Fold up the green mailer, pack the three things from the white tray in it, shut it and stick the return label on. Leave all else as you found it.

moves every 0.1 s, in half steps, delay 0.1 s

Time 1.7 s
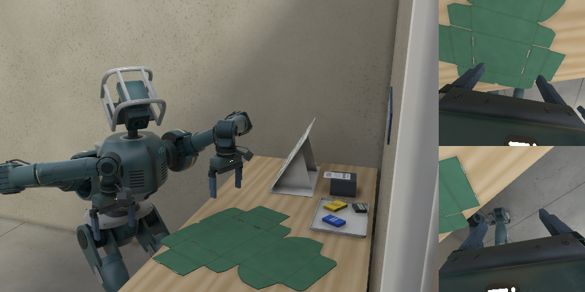C517 R421659554501600500430501428110e346615555 L505646597500600501430501429110e520603670

hold
hold
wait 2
L498500499
L495502497498498504500
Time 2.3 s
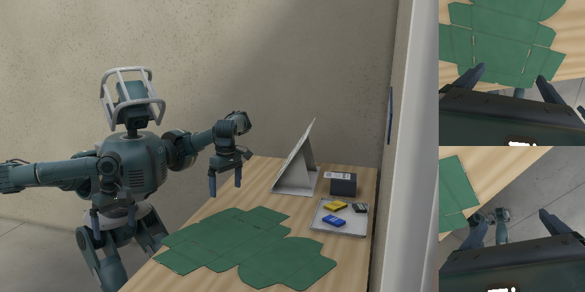C517 R421659554500600500430500428110e346615556 L505646598500600501430500429110e520603671

L486504491496494509500
L477506487493490515500
L467506480491488520500e504506502
L458504476488484525500e505508503
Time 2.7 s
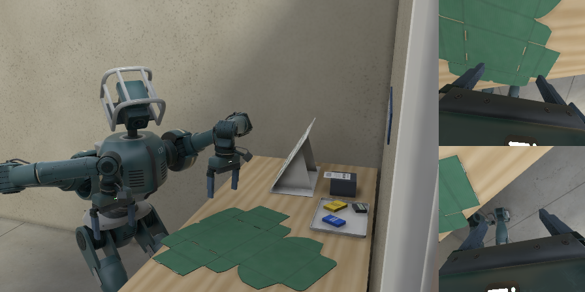C517 R421659554500600500430500428110e346615556 L502647596492600497434493425110e521604670

L449502472487480534500e509512504
L442498469488474541500e512518503
L434490465487470547500e512520503
L430480461489464552500e514524504
